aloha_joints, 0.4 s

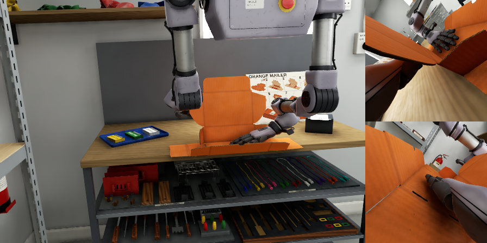R joints -11 -1 91 53 -84 -95, 285 -93 759, -2 29 -96, 5 95 29, 29, tips 56 104 74, 30 143 97, 5 154 101, -20 145 97, -44 122 86. L joints 10 -4 84 48 -89 -99, 452 84 835, 18 -26 -95, 14 96 -24, 29, tips 54 -104 74, 30 -143 97, 5 -154 102, -20 -144 97, -44 -122 85. Torso joints 566. Base. Camera -893 311 1214, 97 -8 -23, -10 -99 -4
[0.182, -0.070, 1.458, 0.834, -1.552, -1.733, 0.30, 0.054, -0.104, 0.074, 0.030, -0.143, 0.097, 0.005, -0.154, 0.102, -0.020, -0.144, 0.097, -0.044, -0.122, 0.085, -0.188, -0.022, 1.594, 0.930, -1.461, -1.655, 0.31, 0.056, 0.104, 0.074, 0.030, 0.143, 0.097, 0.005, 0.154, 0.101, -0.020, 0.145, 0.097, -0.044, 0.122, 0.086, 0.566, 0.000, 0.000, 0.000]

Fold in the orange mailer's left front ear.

[0.308, -0.015, 1.221, 0.874, -1.490, -1.740, 0.31, 0.056, -0.104, 0.074, 0.031, -0.143, 0.097, 0.005, -0.153, 0.102, -0.020, -0.144, 0.098, -0.044, -0.122, 0.086, -0.190, -0.060, 1.582, 0.805, -1.456, -1.632, 0.15, 0.055, 0.105, 0.074, 0.029, 0.139, 0.101, 0.005, 0.133, 0.119, -0.018, 0.129, 0.112, -0.044, 0.121, 0.086, 0.565, 0.000, 0.000, 0.000]
